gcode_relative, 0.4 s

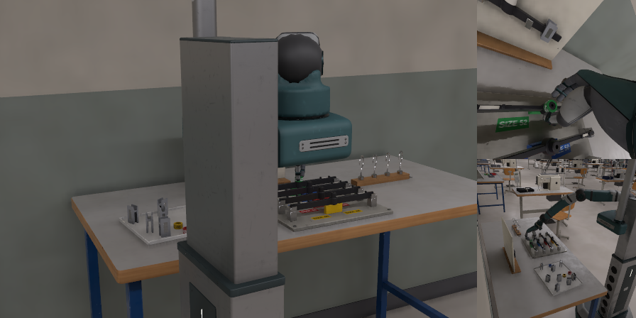R 465 610 84, -3 0 -100, 60 80 -2, 38, tips 15 20 124, 22 73 125, 4 73 125. Base. Camera -577 -1001 593, 44 87 -23, 89 -45 -1

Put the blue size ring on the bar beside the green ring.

G91 G1 X-54.6 Y-7.0 Z17.1 A0.1 B-0.2 C3.8 S38.3
